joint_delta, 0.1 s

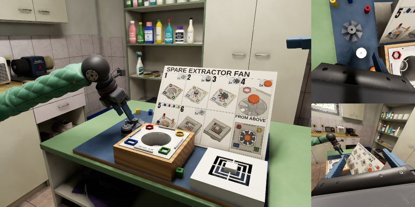R joints 55 35 -5 117 -82 71 -29, 692 -210 1265, 35 93 -7, 88 -30 37, 110. L joints 70 66 -51 134 -105 93 51, 635 299 982, 46 -8 -88, -17 -98 0, 58. Torso joints 503. Camera 134 -225 1263, 76 57 -32, 60 -80 -2

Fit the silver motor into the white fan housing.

L494502498500495495499500
